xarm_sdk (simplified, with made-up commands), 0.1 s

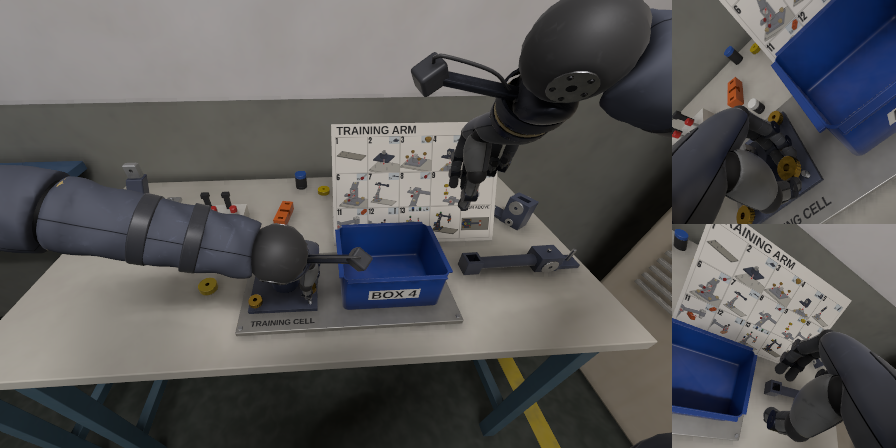R 430 -281 291, 0 0 -100, 90 -43 0, 38, tips 15 20 124, 23 73 125, 6 73 125, -10 40 66, -21 39 59. L 478 -48 77, 0 0 -100, -96 26 0, 20, tips 14 -27 124, 24 -61 125, 6 -63 125, -10 -43 56, -22 -42 51. Base. Head -13 40. Camera 133 -20 521, 74 -17 -64, -23 -97 0
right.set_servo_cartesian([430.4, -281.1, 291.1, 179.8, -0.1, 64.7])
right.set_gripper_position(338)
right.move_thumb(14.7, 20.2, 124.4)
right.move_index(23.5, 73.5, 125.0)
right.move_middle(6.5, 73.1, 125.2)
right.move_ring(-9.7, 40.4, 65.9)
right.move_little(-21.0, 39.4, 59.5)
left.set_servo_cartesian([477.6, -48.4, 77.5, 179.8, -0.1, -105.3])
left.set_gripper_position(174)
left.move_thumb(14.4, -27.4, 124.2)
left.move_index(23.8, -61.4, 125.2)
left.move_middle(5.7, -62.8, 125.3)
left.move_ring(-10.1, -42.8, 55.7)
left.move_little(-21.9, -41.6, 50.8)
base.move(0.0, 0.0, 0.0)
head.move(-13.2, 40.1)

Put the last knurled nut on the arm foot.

right.set_servo_cartesian([431.1, -280.3, 291.8, 179.9, 0.0, 64.7])
right.set_gripper_position(340)
right.move_thumb(14.6, 19.6, 124.2)
right.move_index(23.5, 73.6, 125.0)
right.move_middle(6.5, 73.2, 125.2)
right.move_ring(-9.8, 39.9, 66.3)
right.move_little(-21.5, 39.5, 58.9)
left.set_servo_cartesian([478.4, -48.8, 74.0, 180.0, -0.1, -105.2])
left.set_gripper_position(42)
left.move_thumb(17.4, -38.4, 121.2)
left.move_index(22.7, -52.4, 122.2)
left.move_middle(6.7, -60.8, 124.3)
left.move_ring(-10.5, -42.3, 56.0)
left.move_little(-21.3, -41.2, 51.8)
